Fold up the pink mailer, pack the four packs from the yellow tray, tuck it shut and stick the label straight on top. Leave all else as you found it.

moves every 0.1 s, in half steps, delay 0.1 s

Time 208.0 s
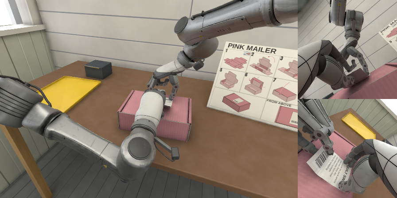C532 R515581384500600501403500523046t513519634i525581635m507581635r489544572e565491308 L512575365521547586490589455008t516467635i517431636m507453580r489457571e416558334

hold
hold
hold
Rm500504503 L497500497
L496500493
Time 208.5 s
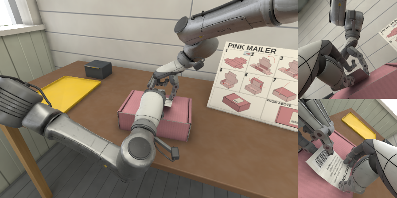C532 R515581384500600501403500523045t514520634i525581635m507581635r489544572e565491308 L512575365521547586490589455008t516467634i517431636m507453580r489457571e416558334

L495498489
L495496483
L493494469t500499500
L489492455t500498500
Rm499505502 L483490449e491516476
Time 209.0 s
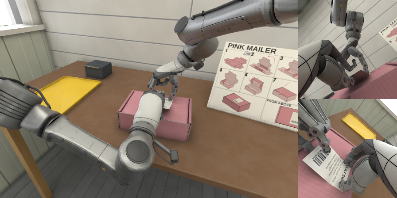C532 R515581384500600501403499523043t514521634i525581635m507581635r489544572e565491308 L511576362521546586489589455011t515470635i517431636m507453580r489457571e416559332

R499512498t500500501 L480488443t501496499e481526464
R499500496t500498500e494496508 L472486439e472534452
R497490490m499505502 L464488446498500501500e465532456
R493488475t500498500 L453486451498504501500e447530461
R488490460m500500499 L438484457497508503500e433524476
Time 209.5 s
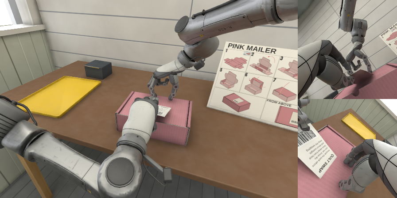C532 R515580383500600500403499523046t514521634i525581635m506585637r489544572e566489308 L504573348521548585489588454008t516466634i517431636m507453580r489457571e409566323

R487498456t500499500m501497498 L419484471491514505500
R488504464m501496498 L409482487487518504500
R492514479 L403484497485520504500t500501500
R496518493 L404484500485520506500e384478539
R496500495 L416486499487518506500e401472539
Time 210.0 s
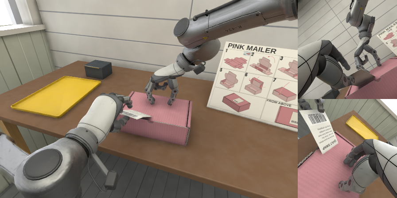C532 R513581374500600500403500523046t514520634i525581635m507582635r489544572e570486303 L484569341531557576479582447008t516466634i517431636m507453580r489457571e383569324

R497486488 L437490499491514505500
R494484473 L466494499494508502500
R489490455 L489498497498502501500
R488498451e509484489
R491504461
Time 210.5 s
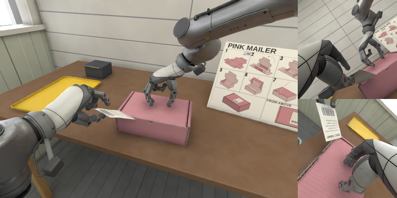C532 R511579369500600500403500523046t514520634i525581635m507582635r489544572e573483300 L470567340537564567470577443008t516467634i517431636m507453580r489457571e366564329

R494514479 Lt500501500
R495522491
R498514499
R499508498
hold
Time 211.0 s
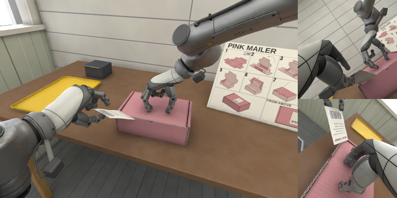C532 R510581364500600500403500523046t513519634i525581635m507581635r489544572e574482299 L470567340536564568470577443009t515468634i517431636m507453580r489457571e366563329

hold
Rt500501500 L500498500
Lt500499500
Ri501501500m499501501
Rt500502500
L500498500
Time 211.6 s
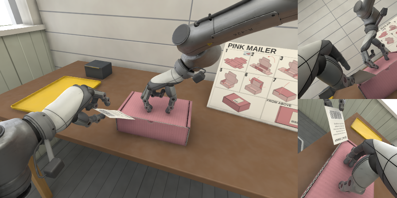C532 R510581364500600500403500523046t513519634i525581635m507581635r489544572e574482299 L470567340536564568470577443009t516467634i517431636m507453580r489457571e366563329

hold
Rm500502501
R499504498t500502501m500502502 L499500498
R499486498
R503464497i499500500
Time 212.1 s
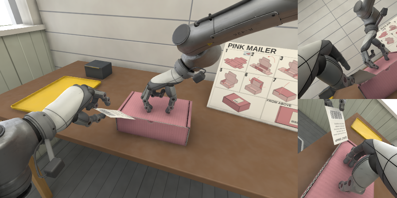C532 R510581364500600500403500523046t513519634i526582635m507581635r489544572e574482299 L471567340536564568470577443009t516467634i517431636m507453580r489457571e366563329

R520442498500502500500
R541436499500506500500t500499499m500499499e518462474
R563448501500508500500
R579464500498510501500m500499499
R586472502498510501500 Lt500501500
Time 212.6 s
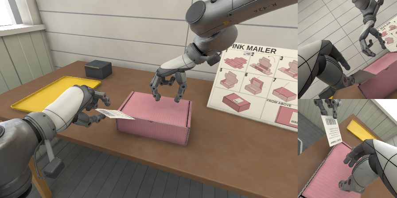C532 R519569364500600501404500527045t514520634i525582635m507582636r489544572e578475292 L470567340536564568470577443009t516467634i517431636m507453580r489457571e366565329

R587474504500510500500e517494466
R584472503499512498500e514492475
R580472504499512498500e512496476
R569476501499508498500e508496483
R556480500500506500500
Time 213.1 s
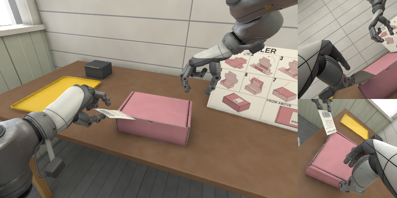C532 R543561365500600500407500537046t514520634i525582635m507582636r489544572e584473282 L471567340536564568470577443009t515468634i517431636m507453580r489457571e366564329

R530488502500504500500 Lt500499500
hold
R498498499
hold
L498498499t500498500i499502500
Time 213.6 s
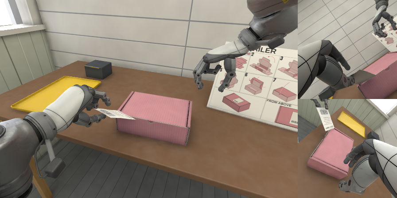C532 R551559365500600500408500539046t514520634i525582635m507582636r489544572e585472280 L471567340536564568470577443009t516467634i517431636m507453580r489457571e366564329

Lt501495500i500505500
hold
Lt501496500i501506500
Lt501496500i501506500
Lt501496500i501506500
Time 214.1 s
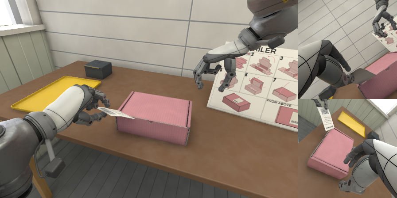C532 R551559365500600500408500540046t514520634i525582635m507582636r489544572e585472280 L471567340536564568470577443001t516462634i517436636m507453580r489457571e366564329

Lt501496500i501506500
Lt500496500i500505499
L498496499t500496500
L498482501t500499499i500503499
L499466502t500495498i501507498m500500499r500499499
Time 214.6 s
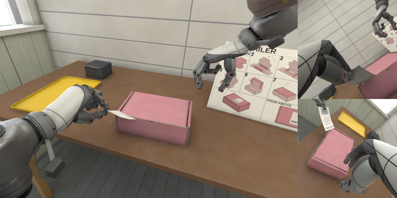C532 R551559365500600500408500540046t514520634i525582635m507582636r489544572e585472280 L471567340536564568470577443000t517458634i518443636m507453580r489457571e366564329

L501458504t501491496i502512496m500500496r500500497e515494515
L506458507502498499500t501489496i502512496r500500497
L521470517504494499500t501489496m500500496r500500497
L539480526506492498500t501489496m500500497r500500497
L555492532509490495500t501489496m500500497r500500497e563502511
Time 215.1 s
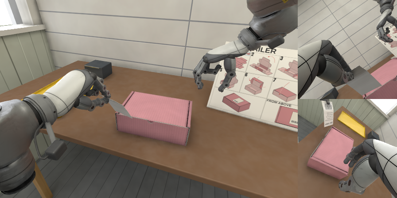C532 R551559365500600500408500540046t514520634i525582635m507582636r489544572e585472280 L472558342536564568470577444000t517458634i518445635m507453576r489457568e372564331

L562502534509488495500t501489496i502510496m500500497r500500497e571500509
L564504536510486497500t501489496m500500497r500499497e572500504
L565504538510486497500t501489496m500500497r500499497e573498502
L565504538509488495500t501489496m500500497r500499497e571494502
L564506536509488495500t500490497m500499497e571492500
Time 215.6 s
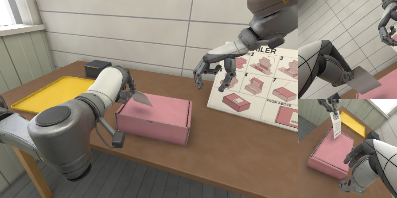C532 R551559365500600500408500540046t514520634i525582635m507582636r489544572e585472280 L489557352529557577479582447000t517457634i519445635m507453572r489456564e391565332

L563504538509488495500t500490497r500499498e572488498
L563504538509488495500e572486498
L557504533508488498500t501490496m500499499r500498499e570484497
L549504527506490498500t501490496
L528502517503496497500
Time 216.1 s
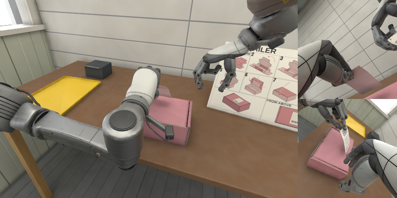C532 R551559365500600500408500540046t514520634i525582635m507582636r489544572e585472280 L508559364519548585489588453000t517457634i519445635m507452568r489454560e411562332

L507498504
hold
hold
hold
hold
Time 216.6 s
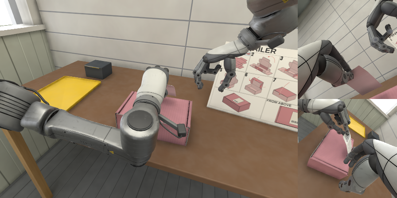C532 R551559365500600500408500540046t514520634i525582635m507582636r489544572e585472280 L512559366518547587491588454000t517457633i519445635m507451568r489453560e415560331

L496500499
L495500497
hold
hold
hold
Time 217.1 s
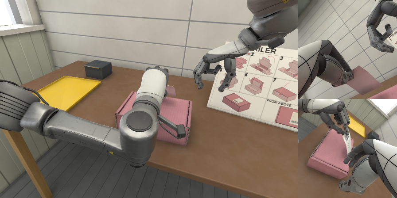C532 R551559365500600500408500540046t514520634i525582635m507582636r489544572e585472280 L512559366518547586491588454000t517457633i519445635m507451568r489453560e415561331

R477506507500498500500t500503500i500497500m500496500 L499508498500488500500
R453514518500496500500t501504500i500495500m500495500 L501518496500476500500e546494479
R434520525501494498500 L498526494500482500500e538488493
R425522528503492497500t500504500i500498500m500498499r500500499 L495526491e519488507
R418522528504492499500t501514498i500494499m500493498r500500497 L491526484e511490509
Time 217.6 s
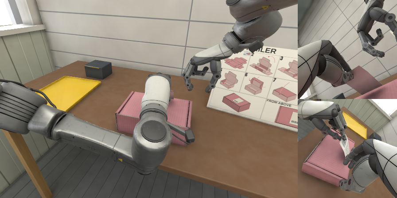C532 R541563369501600500407500536038t514523634i525577635m507577635r489544572e582474285 L512564365509546588496589454000t517457633i519445635m507451567r489453560e421560328

R418522528502492499500t500501500i500499500m501500500r501500500 L492526479e510492505
R420522527502492499500t500505499i500496500m500497500r501500500 L494526479e509494504
R425522528504492499500t499493501i500502501m500503501r500500502 L494528481e507500496
R434520523504494499500t499496501 L494530485
R447516517502496499500 L495528489
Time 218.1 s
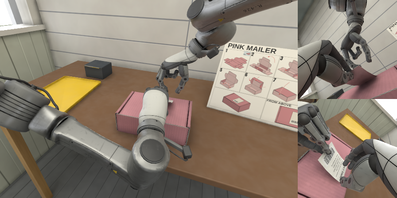C532 R520570378501600502404501529031t515528634i525575636m507575635r489544571e574478299 L510572361509546588496589454000t517457633i519445635m507451567r489453560e422558330

R467508509 L496516493
hold
hold
L498498499
hold
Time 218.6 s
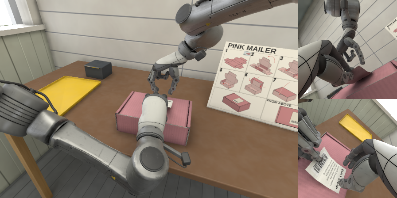C532 R515572380501600503404500528035t514525634i525576636m507576635r489544572e570480304 L510575359509547588496588454000t517457633i519445635m507451567r489453560e422559327

hold
L496498499
hold
hold
hold
R498516499e492510509
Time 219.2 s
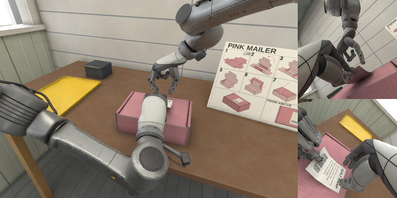C532 R515572380501600503404500528035t514525634i525576636m507576635r489544572e570480304 L510575360508547588496588453000t517457633i519445635m507451567r489453560e422560327

R498532499
R498536499
R498534499
R498528499502498499500
R498522499 L496498501498500501500
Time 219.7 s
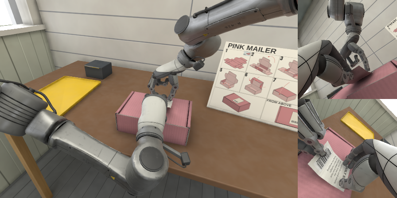C532 R515579380501600502404500528035t514525634i525576636m507576635r489544572e569485305 L510575359509547588496588453000t517457633i519445635m507451567r489453560e422559327

R497514497i500501500 L496498501488500501500
R497512497 L499502504478500502500
R498500494 L500504506471500502500
R497488488i501502500 L498502507470500503500
R490484474e510478491 L498500507471500502500e495506505
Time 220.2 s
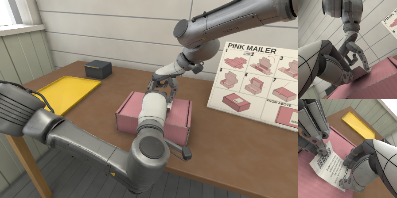C532 R514581379501600503404500527035t514525634i525576635m507576635r489544572e569486305 L510576360508559580495581441000t517457633i519445635m507451567r489453560e421559327

R486488460e513478488 L499500502475500501500
R488500466e508492491 L498498501484500502500
R492508479i500499500 L498498499
R493516491
R496522495
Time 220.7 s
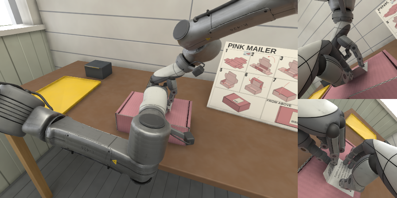C532 R513580373501600504404500527036t514525634i526577635m507576635r489544572e571482302 L510577361506573568493568427000t517457633i519445635m507451567r489453560e420561327

hold
R499516498i499500500 Lt502492498i501507497
Lt500497499i500503499
Lt500501500i500499500
Rm500501500
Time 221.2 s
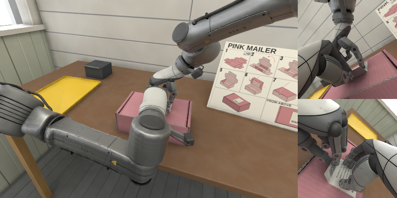C532 R512581372502600503404501527036t514524634i526576635m507576635r489544572e571483302 L510578361506573568493568427000t517457634i518445635m507451567r489453560e420561327

Lt500501500i500499500
Ri499500501 Lt500501500i500499500
Lt500503500i500497500
L498498501t499508500i499491500m500501504r500501503
R499516498i500501501 Lt498510500i498490500m500501507r500503506
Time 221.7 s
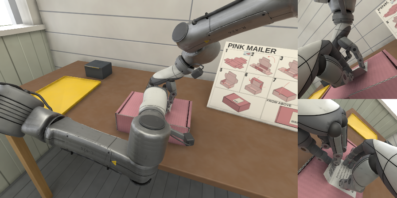C532 R512581372501600503404500527036t514524634i525576635m507577635r489544572e571483302 L510578361506573568493568427000t517460634i519443635m507451567r489453560e420561327

Lt498509500m500501505r500503507
Lt499506500m500503505r500502507
Rt500502499i500502500 Lm500502504r500500505
Lm500501504r500500503
Ri500503500
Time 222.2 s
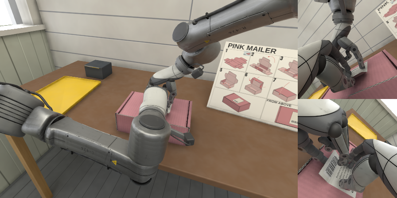C532 R512581372501600503404500527036t514524634i526575635m507577635r489544572e571483302 L510578361506573568493568427010t515471634i517434635m507455576r489457570e420561327

Rt500503500 Lt500499500m499499502r500500501
Rt500504500i500499500m500498500r500500499
Rt501511499i499496500m500495499r500500497 Lt500498500m500499502
Rt501517497i499492499m500492498
Rt501518496m500493498r500500497 Lt500498500m500499501
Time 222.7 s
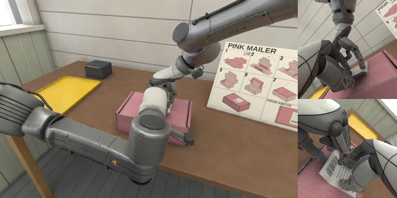C532 R512581372501600503404500527035t514524634i526576635m507575635r489544571e571483302 L510578361506573568493568427010t515470634i517433635m507454579r489456571e420561327

Rt500508498i499495499m500498499r500500497
Rt498488503i500503501m500506502r500500503
Rt497485503i500505501m500508502 L498498499t500499501
Ri501505502 L497498497
Rt498488502m500503501 L496500495
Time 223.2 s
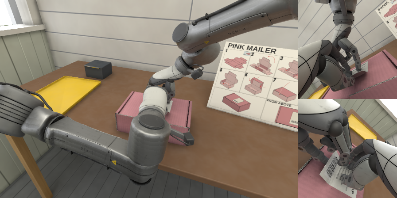C532 R512581372500600504404499527023t516534632i525574634m507574634r489543570e571484302 L510577361506573568493568427009t515468634i517433635m507453580r489456571e420561327

Rt498489502i500504502m500502501 L496500493
Rt498490502i500505502 L495498491
Rt498490502 L495496491t500500499
Rt498490501i500506501 L495494489
Rt498490501 L494494485
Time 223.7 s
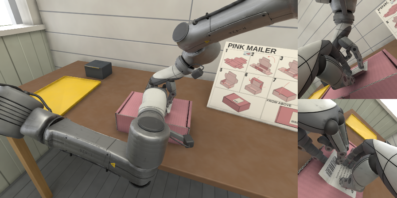C532 R512581372500600503404499527032t515527634i526575636m507577635r489544572e571483302 L509578359506573568493568427008t516467635i517433635m507453580r489456571e419561327

Ri500506501 L494492481
Ri500506501 L495494483e504496505
L497498488t500499500e505492509
Ri500507501 Lt500498500e502496506
L498500501
